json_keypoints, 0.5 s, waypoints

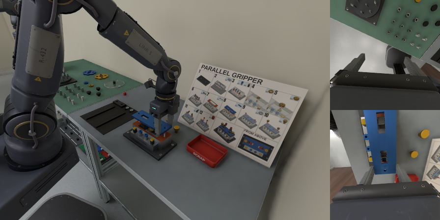R 304 -499 103, 0 0 -100, 94 -33 -1, 59. L 434 296 230, 0 0 -100, 0 -100 0, 110. Base. Camera -172 -666 494, 80 28 -53, 35 -94 4
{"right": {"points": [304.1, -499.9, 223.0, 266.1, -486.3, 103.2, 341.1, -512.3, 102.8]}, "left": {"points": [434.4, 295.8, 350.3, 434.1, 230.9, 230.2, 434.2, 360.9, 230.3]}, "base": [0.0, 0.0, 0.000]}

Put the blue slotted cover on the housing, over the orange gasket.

{"right": {"points": [303.7, -501.4, 223.6, 270.3, -489.5, 103.7, 336.3, -512.3, 103.4]}, "left": {"points": [434.5, 296.0, 350.2, 434.1, 231.0, 230.2, 434.1, 361.0, 230.2]}, "base": [0.2, 0.1, 0.000]}
